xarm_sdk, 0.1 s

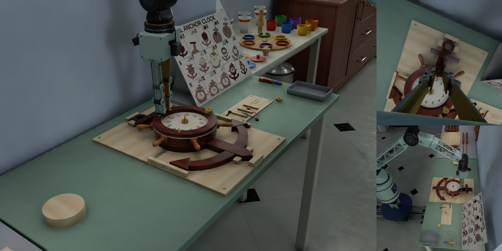R 981 -35 94, 1 0 -100, 24 -97 0, 24. Base. Camera 175 898 657, 53 -71 -46, -80 -60 -1
arm.set_servo_cartesian([980.9, -35.4, 93.8, 179.9, -0.4, 13.9])
arm.set_gripper_position(114)
base.move(0.0, 0.0, 0.0)

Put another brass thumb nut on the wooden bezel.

arm.set_servo_cartesian([980.9, -35.2, 93.0, 179.8, -0.1, 11.0])
arm.set_gripper_position(1)
